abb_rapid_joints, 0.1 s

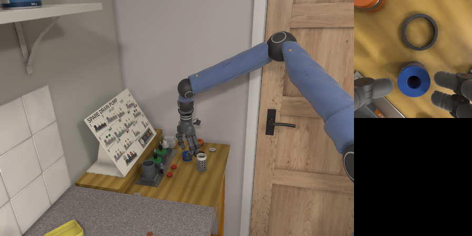R joints -5 118 -25 91 -59 26 -18, 502 -898 45, 0 0 -100, -38 93 0, 52, tips 0 -38 162, 15 37 164, -15 37 164. Torso joints 590. Base. Camera 701 365 795, -11 -91 -40, -99 14 -4
MoveAbsJ [-4.6,117.5,-25.1,91.2,-58.8,26.3,-18.4], vmax, fine, tool0;
g_MoveTo 52.5;
Set_thumb [0.0,-38.1,162.1];
Set_index [15.2,37.2,163.9];
Set_middle [-15.2,36.5,164.1];
Set_torso [589.7];
Set_base [0.0,0.0,0.0];

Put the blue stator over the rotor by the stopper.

MoveAbsJ [-5.5,116.5,-24.9,91.2,-58.1,24.9,-18.2], vmax, fine, tool0;
g_MoveTo 52.7;
Set_thumb [0.0,-38.3,162.9];
Set_index [15.2,37.3,164.5];
Set_middle [-15.2,36.7,164.3];
